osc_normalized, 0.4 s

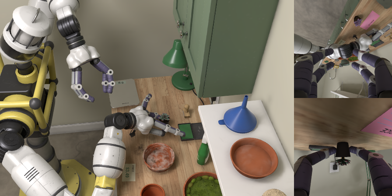R 767 -87 56, 76 44 -48, -50 87 0, 44, tips 29 -35 229, 29 35 237, -29 160 210, -29 -160 210. L 435 -147 329, 34 -52 -78, 83 55 0, 72, tips 29 49 235, 29 -49 235, -29 -49 235, -29 48 235. Camera 633 -1352 1559, 2 69 -73, 100 -4 -1

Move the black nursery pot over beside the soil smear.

[-0.130, -0.043, 0.084, -0.001, -0.006, 0.041, 0.71, 0.000, 0.000, 0.000, 0.000, 0.000, 0.000, 0.000, 0.000, 0.000, 0.000, 0.000, 0.000, 0.000, 0.000, 0.000, 0.000, 0.000, 0.000, 0.28, 0.000, 0.000, 0.000, 0.000, 0.000, 0.000, 0.000, 0.000, 0.000, 0.000, 0.000, 0.000]
